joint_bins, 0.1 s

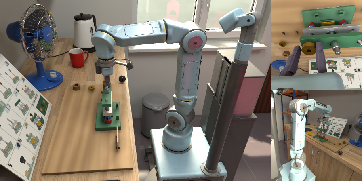R joints 41 -5 45 98 -28 103 -36, 397 52 154, 0 0 -100, -14 99 0, 37. Torso joints 327. Base. Camera 358 889 664, -8 -84 -54, -100 8 1

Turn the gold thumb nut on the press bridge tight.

127 127 125 129 128 129 90 131 128 128 128 128
